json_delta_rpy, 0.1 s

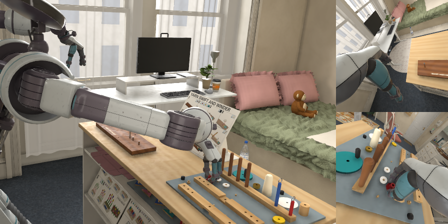R 740 -329 35, 0 0 -100, -12 -99 0, 22, tips 22 36 153, 33 80 154, 9 78 154. L 454 576 382, 0 0 -100, -82 -57 0, 119, tips 21 14 152, 30 -130 154, 6 -130 154. Base. Camera -233 -1396 755, 54 79 -29, 84 -54 7

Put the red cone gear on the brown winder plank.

{"right": {"grip": 0.14, "thumb": {"thumb_x": 0.1, "thumb_y": 1.9, "thumb_z": 0.0}, "index": {"index_x": 0.0, "index_y": -1.8, "index_z": 0.0}, "middle": {"middle_x": 0.0, "middle_y": -2.6, "middle_z": 0.4}}}
